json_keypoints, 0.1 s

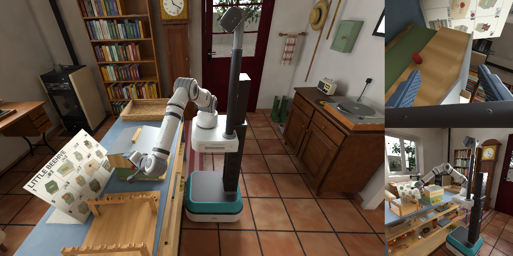R 441 486 1048, 71 -55 -43, 50 -2 86, 80. Base. Camera 105 1107 1647, 5 -83 -55, -100 -3 -4
{"arm": {"points": [354.8, 552.2, 1099.8, 415.3, 487.2, 1004.9, 465.7, 485.0, 1091.3]}, "base": [0.0, 0.0, 0.000]}

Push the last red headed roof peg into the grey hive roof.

{"done": true}
